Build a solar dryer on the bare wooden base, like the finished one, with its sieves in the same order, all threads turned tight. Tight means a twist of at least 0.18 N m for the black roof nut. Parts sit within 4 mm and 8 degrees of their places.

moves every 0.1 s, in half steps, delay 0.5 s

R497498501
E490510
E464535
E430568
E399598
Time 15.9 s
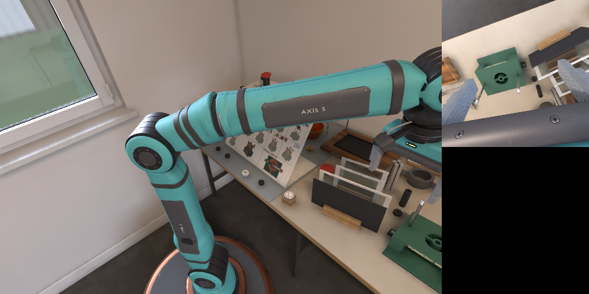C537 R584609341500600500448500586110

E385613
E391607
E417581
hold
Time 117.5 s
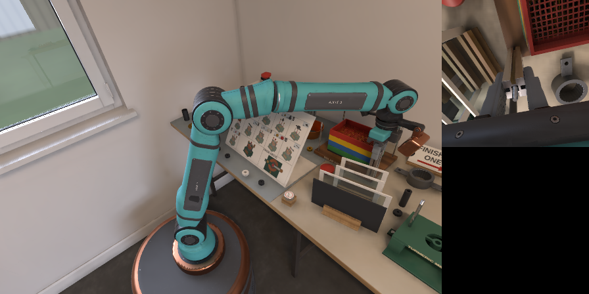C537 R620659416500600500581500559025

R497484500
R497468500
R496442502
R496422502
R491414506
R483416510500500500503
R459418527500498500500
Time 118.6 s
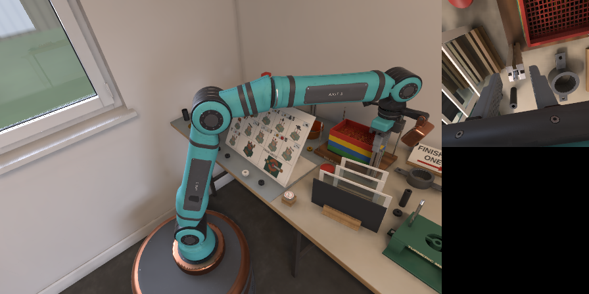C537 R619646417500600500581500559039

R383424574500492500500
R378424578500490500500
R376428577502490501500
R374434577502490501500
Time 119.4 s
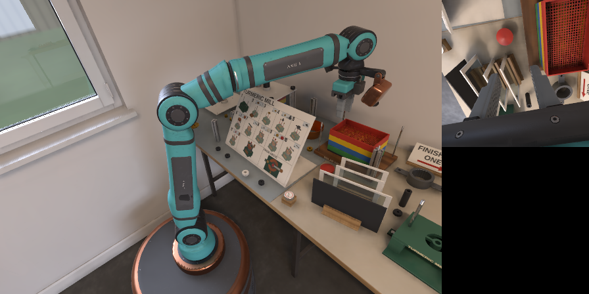C537 R587618437501600500576500564041

R365478583501488501500
R365488585501488501500
R365498587501488501500
R364508586501488501500
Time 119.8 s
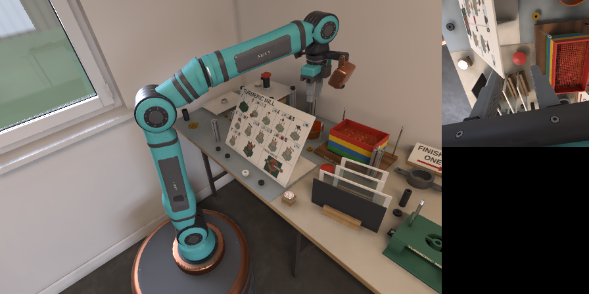C537 R564608451501600500572500569041

R364516585501488502500
R367528584501490502500
R369536583501490502500
R371546582501490502500
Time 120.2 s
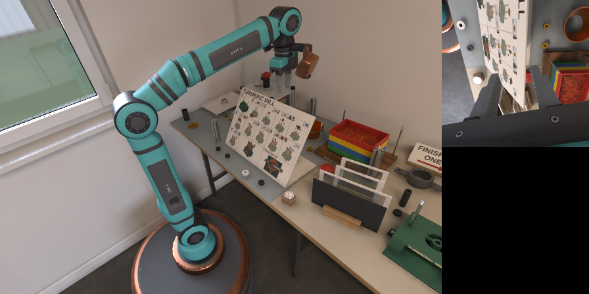C537 R541605466501600500567500574041

R373552580501490502500
R373560580501490502500
R377564579501490502500
R382572575501490502500
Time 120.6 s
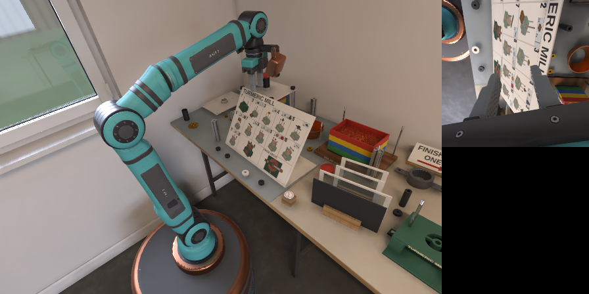C537 R517608481501600500562500579041

R388578571501492502500
R402590562
R419598551501496502500
R442606536
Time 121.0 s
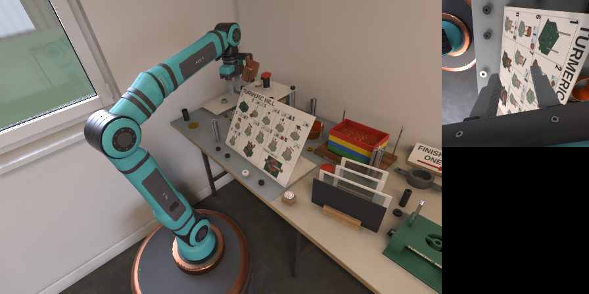C537 R495618495501600499557500582041

R461604524
R480586513
R489560505
R497530499
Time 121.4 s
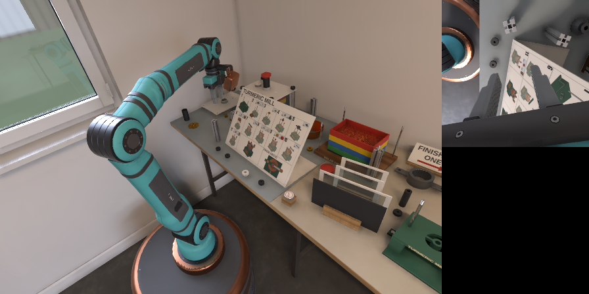C537 R476632507501600499553500585041

hold
hold
hold
hold
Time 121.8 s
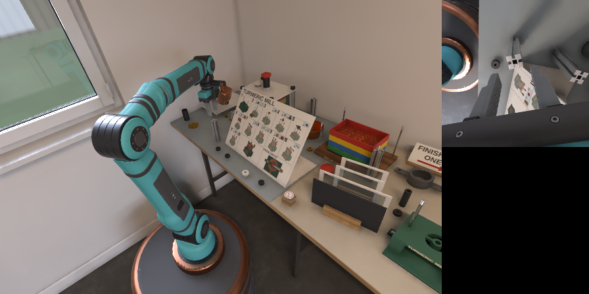C537 R470649511500600499552501585041

hold
hold
R500498496
hold
hold
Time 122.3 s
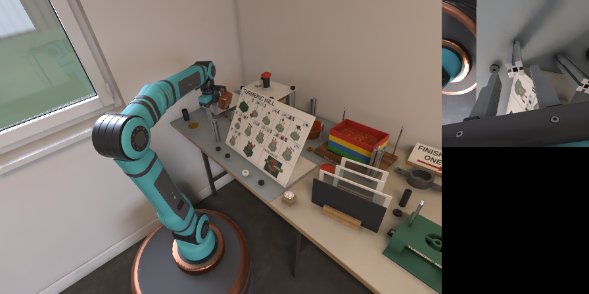C537 R470652511500600500552500585041

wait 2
R499512498
R500526500
R500546500
R499556498
R499554498
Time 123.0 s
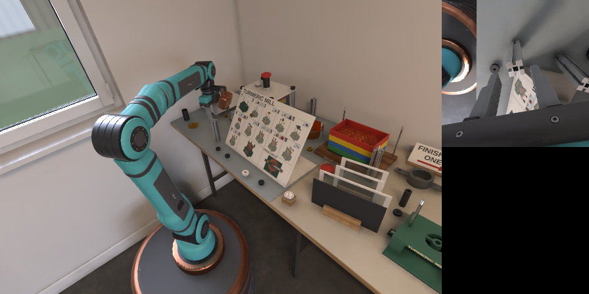C537 R470652511500600500552500585041

R498540497
R497520499502500499500
R499508498
R499500498
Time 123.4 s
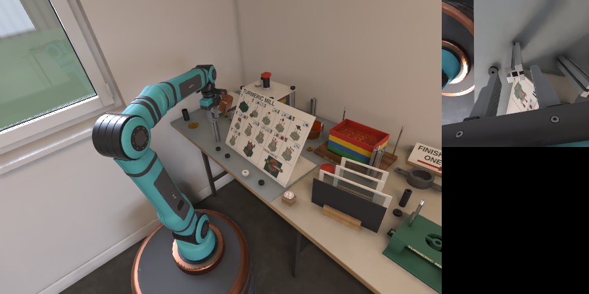C537 R470659511500600500552500585041

hold
hold
R499498498500500500493
hold
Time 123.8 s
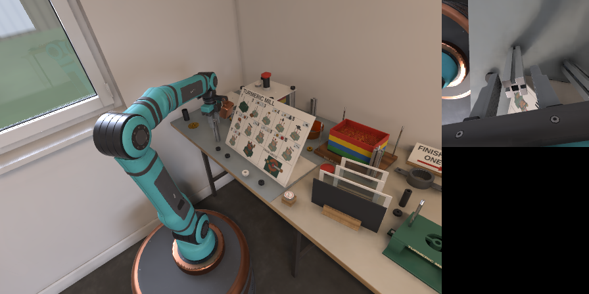C537 R470664511500600500552500585041

R499498498500500500493
hold
R499498498500500500493
hold
R499498498500500500493
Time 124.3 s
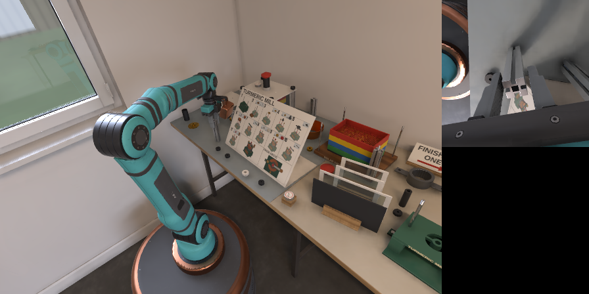C537 R470664511500600500552500585034

hold
hold
R499498498500500500504
hold
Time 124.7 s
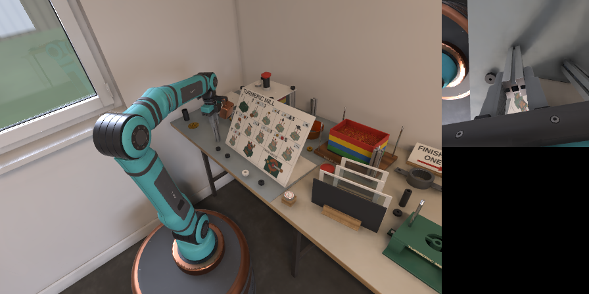C537 R470664511500600500552500585024

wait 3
R497486499
R499468498
R502436499
R509410495
R518386491500502500500
R528376485
R544372480500506500500
R557374474500508500500
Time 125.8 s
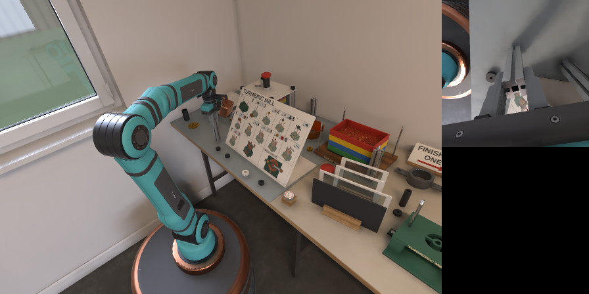C537 R470660511500600500552500585024

R574380468500510500500
R585384462500510500500
R595386458501510497500
R600390458499512498500
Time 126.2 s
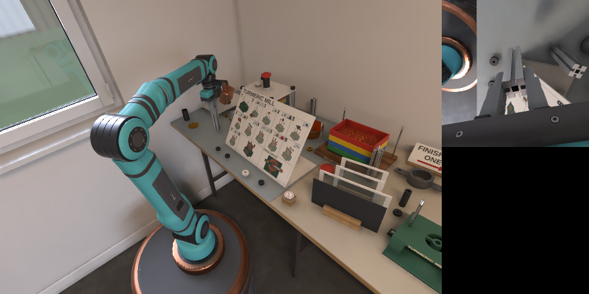C537 R475639509500600500553500585024

R605396454499512498500
R610402453500514500500
R615410449499514498500
R619416447499514498500
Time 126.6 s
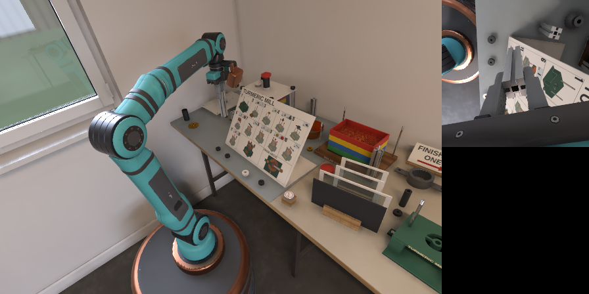C537 R489619503499600500558500581024

R625428447499514498500
R631438446500514500500
R635452443499514499500
R637464440499514499500
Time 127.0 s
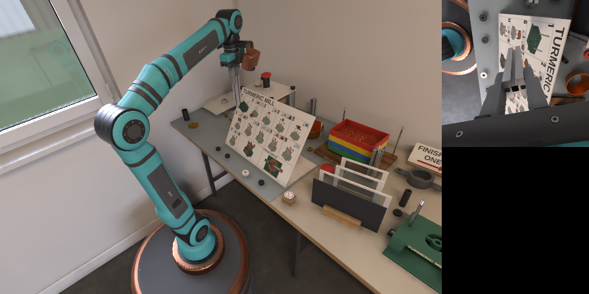C537 R508601495499600501565500576024

R640480439499514499500
R642494439499514499500
R643512439499512499500
R639526441498512499500
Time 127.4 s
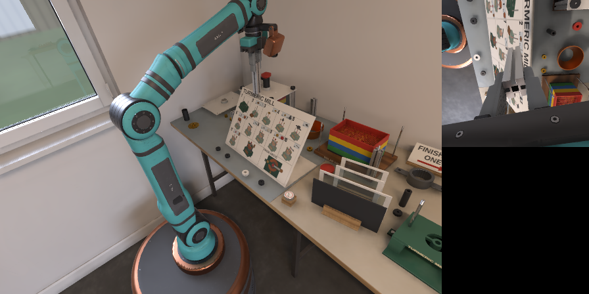C537 R530589486499600500571500571024

R633544442500510500500
R624558447500510500500
R607578455500508497500
R586594463500506497500
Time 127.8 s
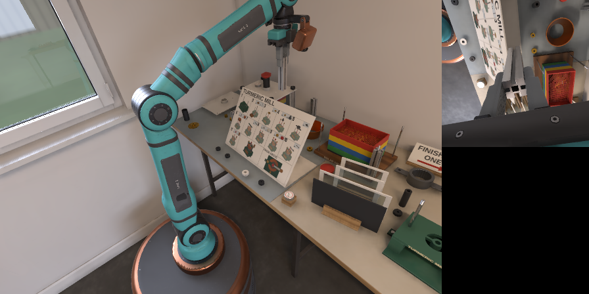C537 R555587476500600500576500565024

R558604476
R535600483
R516580492
R505554496
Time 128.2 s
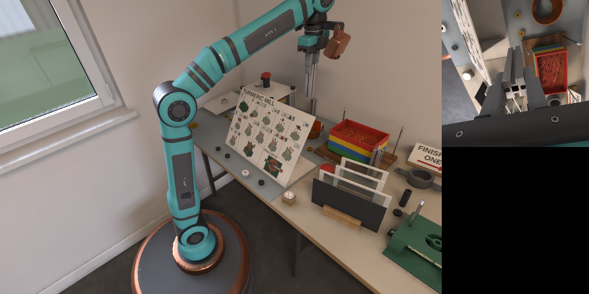C537 R577596466499600500580500560024

R500528500
hold
hold
hold
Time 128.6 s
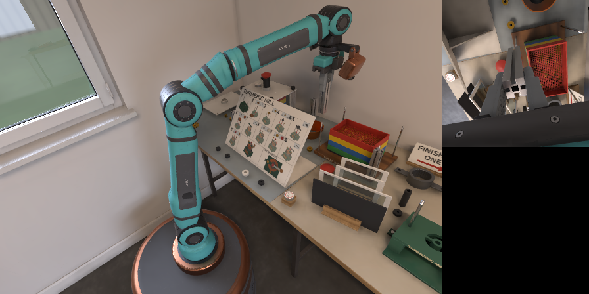C537 R586614463500600500581500559024

hold
hold
hold
R496496502
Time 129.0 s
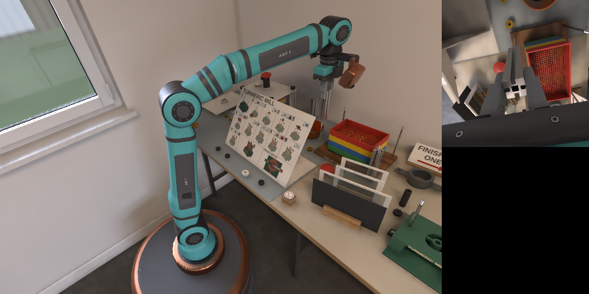C537 R586618463500600500581500559024

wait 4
R497504500
R497510500
R496514499
R497514498
R498508499
R498504499
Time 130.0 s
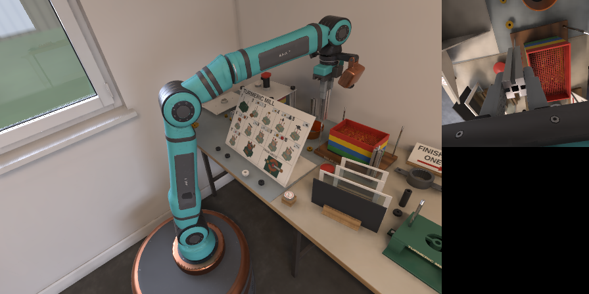C537 R586618463500600500581500559024

R497504500
R497506500
R497508500
R497506500
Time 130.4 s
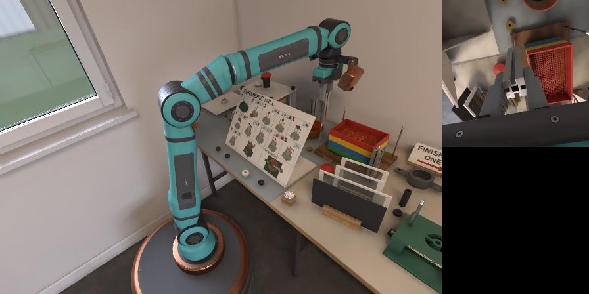C537 R586621463500600500581500559024

R497504500
hold
hold
hold
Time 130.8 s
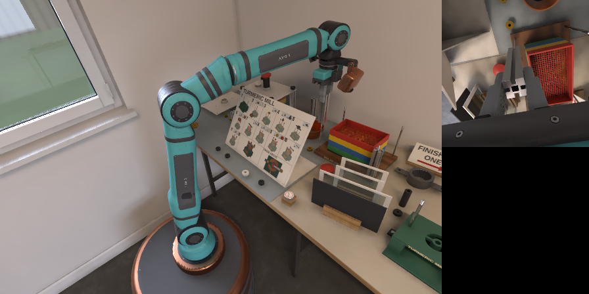C537 R586622463500600500581500559024

R498510499
R498526499
R498548499
R497562500
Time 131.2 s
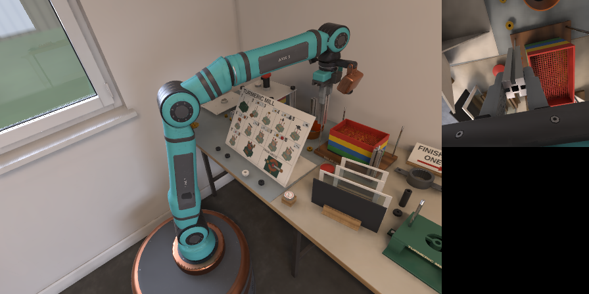C537 R586623463500600500581500559024

R497570500
R497574500
R497574500
R497576500
R497574500
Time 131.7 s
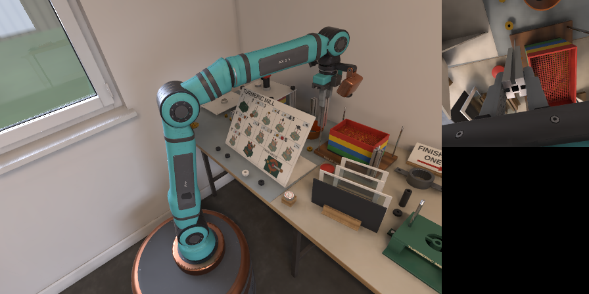C537 R586629463500600500581500559024

R498572499
R498562499
R498550499
R499532502
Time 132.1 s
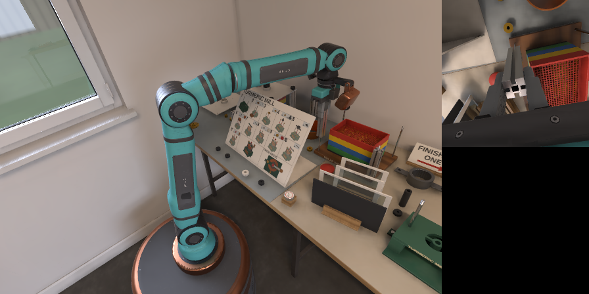C537 R586643463500600500581500559024

R497520500
hold
hold
hold
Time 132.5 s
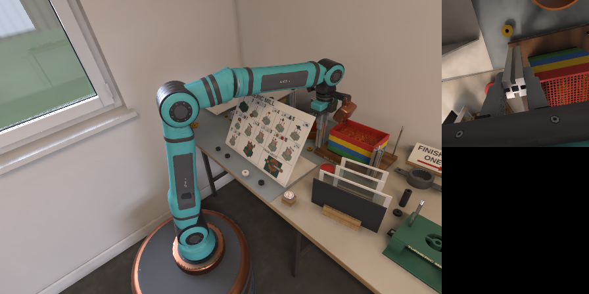C537 R586655463500600500581500559024

R498500499499500502514
hold
hold
hold
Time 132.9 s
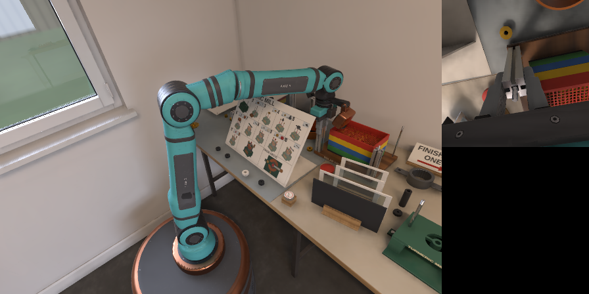C537 R586659463500600500581499559024

R497496500
hold
hold
R497484500
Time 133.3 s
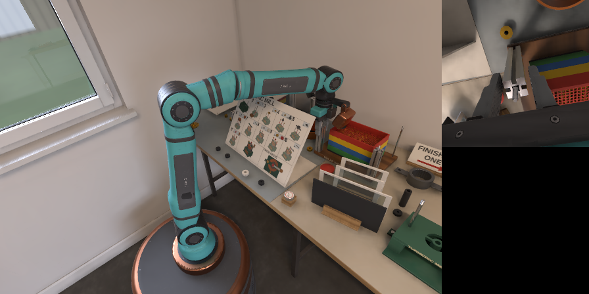C537 R586660463500600500581500559038

R497470500
R497446500
R497428500
R496420502
R491420506500500500503
R478430513500494500500
